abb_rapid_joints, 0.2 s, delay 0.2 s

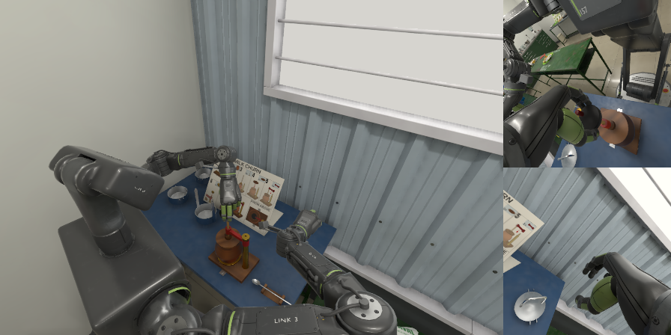R joints 108 46 -123 119 12 -53 101, 564 -139 282, 51 8 -86, 83 21 51, 44, tips 15 17 124, 24 76 125, 6 76 125, -10 40 66, -21 39 60. L joints 76 40 -65 101 115 -91 -60, 388 106 287, 0 1 -100, 55 83 1, 46, tips 15 -16 124, 24 -77 125, 7 -77 125, -10 -42 56, -22 -41 51. Torso joints 453. Base. Camera 6 -424 961, 56 59 -58, 73 -68 2
T_ROB_R: MoveAbsJ [108.1,45.7,-123.2,119.3,12.3,-53.3,101.0], vmax, fine, tool0;
T_ROB_R: g_MoveTo 44.1;
T_ROB_R: Set_thumb [15.3,16.9,123.9];
T_ROB_R: Set_index [24.0,76.1,125.1];
T_ROB_R: Set_middle [5.9,76.1,125.0];
T_ROB_R: Set_ring [-9.7,40.2,65.8];
T_ROB_R: Set_little [-21.4,39.0,59.7];
T_ROB_L: MoveAbsJ [75.9,39.9,-64.6,101.5,114.9,-91.1,-60.2], vmax, fine, tool0;
T_ROB_L: g_MoveTo 46.2;
T_ROB_L: Set_thumb [15.3,-16.1,124.4];
T_ROB_L: Set_index [24.3,-77.1,125.3];
T_ROB_L: Set_middle [6.6,-77.4,125.1];
T_ROB_L: Set_ring [-9.7,-42.0,55.9];
T_ROB_L: Set_little [-21.9,-41.5,50.6];
Set_torso [453.2];
Set_base [0.0,0.0,0.0];

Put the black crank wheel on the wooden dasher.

T_ROB_R: Set_thumb [14.6,16.6,123.9];
T_ROB_R: Set_index [23.7,76.5,125.0];
T_ROB_R: Set_middle [5.9,76.4,124.7];
T_ROB_R: Set_little [-21.3,39.0,59.8];
T_ROB_L: MoveAbsJ [74.4,39.5,-65.2,101.4,113.5,-90.1,-61.0], vmax, fine, tool0;
T_ROB_L: g_MoveTo 31.7;
T_ROB_L: Set_thumb [17.4,-44.8,117.2];
T_ROB_L: Set_index [22.7,-62.5,123.0];
T_ROB_L: Set_middle [6.3,-62.6,121.1];
T_ROB_L: Set_ring [-9.8,-42.1,55.8];
T_ROB_L: Set_little [-21.3,-40.7,51.1];
